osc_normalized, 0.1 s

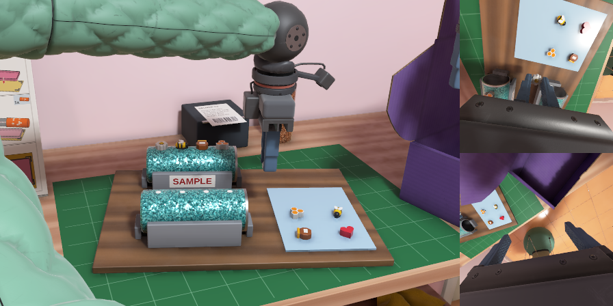R 729 -122 1073, 0 0 -100, 0 -100 0, 110. L 796 183 905, 0 0 -100, -100 -10 0, 21. Camera 29 249 1276, 90 0 -43, 1 -100 4

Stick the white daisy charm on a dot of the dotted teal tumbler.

[0.002, 0.003, -0.001, 0.000, 0.000, 0.001, -1.00, -0.058, 0.123, 0.021, 0.000, 0.000, 0.001, 1.00]
